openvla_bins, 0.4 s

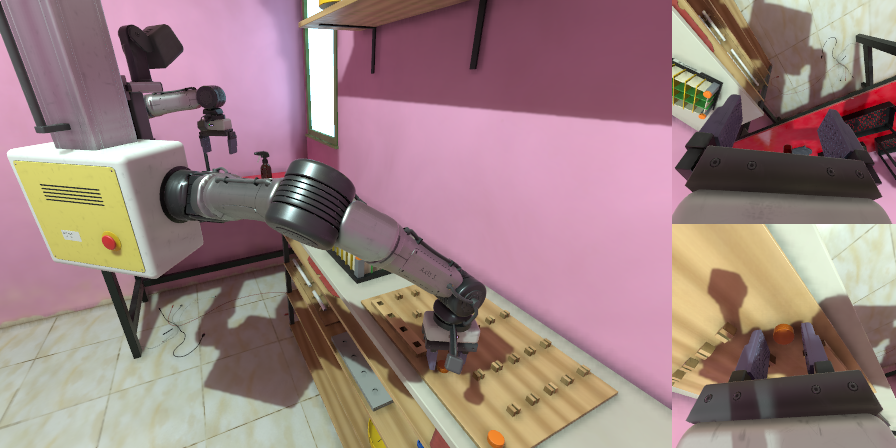R 222 278 648, 1 91 41, -100 -3 8, 42. L -414 -266 1125, 1 91 41, -97 -10 23, 94. Base. Camera 557, -1 -91 -41

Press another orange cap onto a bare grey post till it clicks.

127 135 131 128 128 128 113 128 128 128 128 128 128 255 128 128 128
